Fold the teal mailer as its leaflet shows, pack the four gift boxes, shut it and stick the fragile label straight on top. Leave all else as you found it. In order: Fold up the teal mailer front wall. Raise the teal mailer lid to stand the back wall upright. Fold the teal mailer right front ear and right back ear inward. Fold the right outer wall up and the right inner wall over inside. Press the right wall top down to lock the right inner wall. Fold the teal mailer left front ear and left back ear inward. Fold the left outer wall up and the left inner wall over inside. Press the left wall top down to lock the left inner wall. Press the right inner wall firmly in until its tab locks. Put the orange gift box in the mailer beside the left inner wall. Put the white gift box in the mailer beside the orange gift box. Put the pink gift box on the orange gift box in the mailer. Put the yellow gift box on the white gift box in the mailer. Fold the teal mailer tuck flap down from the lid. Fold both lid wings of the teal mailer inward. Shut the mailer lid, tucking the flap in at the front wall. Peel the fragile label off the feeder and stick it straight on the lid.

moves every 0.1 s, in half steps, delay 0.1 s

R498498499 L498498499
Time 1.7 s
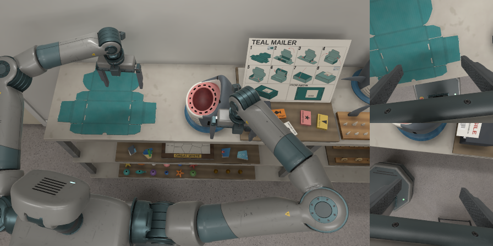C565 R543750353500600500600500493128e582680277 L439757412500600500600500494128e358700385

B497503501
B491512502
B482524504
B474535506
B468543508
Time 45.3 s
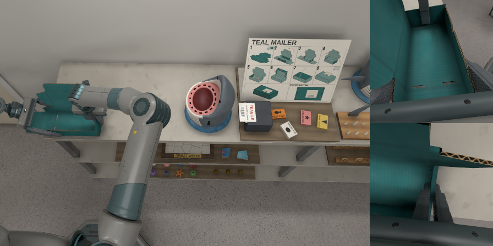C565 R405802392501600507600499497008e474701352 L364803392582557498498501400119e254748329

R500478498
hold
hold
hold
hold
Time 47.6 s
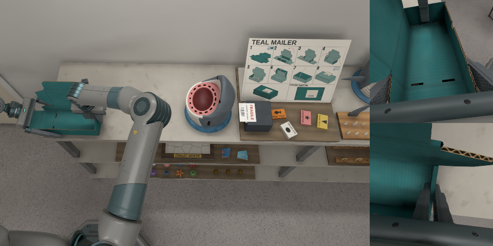C565 R405800392501600507600499497008e474699351 L362803392582557498498500400128e254748329

L393496498500500510500e465480469
R502500498 L384490501500500510500e465476469
L385484500500500510460e467472470
L414460488500500508460
L453426471501498506460
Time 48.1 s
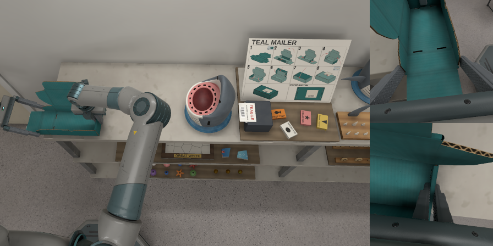C565 R405801392501600507600499497008e474700352 L338801392578563498498500400107e245743321

L508406463502482502460
L554408466503458497460
L576426473503448493460e470446464
L573442480505452493460
L563458487503460493486
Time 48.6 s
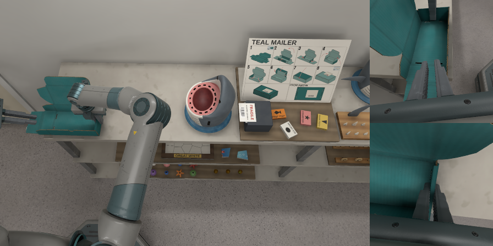C565 R405801392501600507600499497008e474700352 L343784386576563518521502402000e237733311

L557466490503464493500
L555476490503466495500
Re500504502 L556484492503470495500e516494525
Re500504502 L558492494503470495500e521522532
L556498496501470496500e526552535
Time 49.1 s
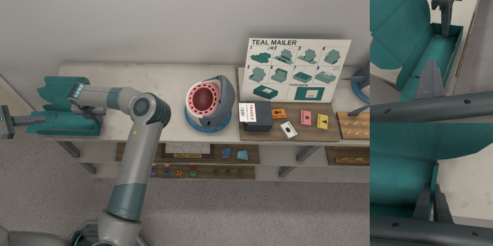C565 R405800392501600507600499497008e474700352 L355779384570559539546503411000e237725312

L559498500503468495500e534570542
L569500499503460495500e556592560
L584500500505450493500e586598584
L594498500507444492500e622584609
L598496501508440490500e653574621
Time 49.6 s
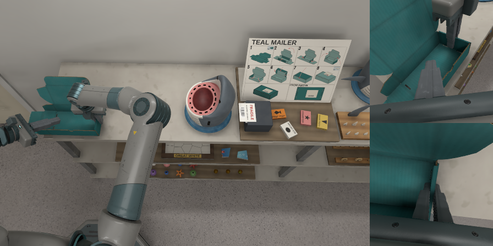C565 R405801392501600507600499497008e474700352 L370780384557557559570503429000e247741323

L600496499509440492500
L600504497507440492500
L599512495505444493500e723574585
L602528490505458495500e697562558
L602542488
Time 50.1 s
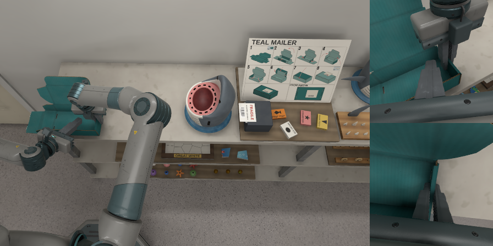C565 R405801392501600507600499497008e474700352 L392781384530551581594500466000e287758347

L576542490
L540536494
L512526497
L502526498
L500528498
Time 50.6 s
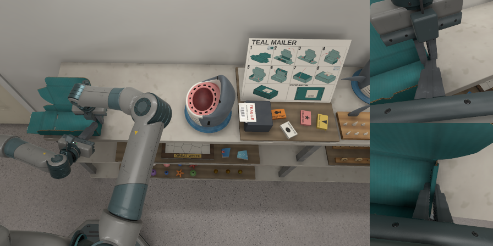C565 R406802392501600508600499498008e474700352 L405788383524549584596500472000e308766351

R497488497498500502510 L500532498
R497486497496500501505 L499536496
L499544496
L498546498
R500502502
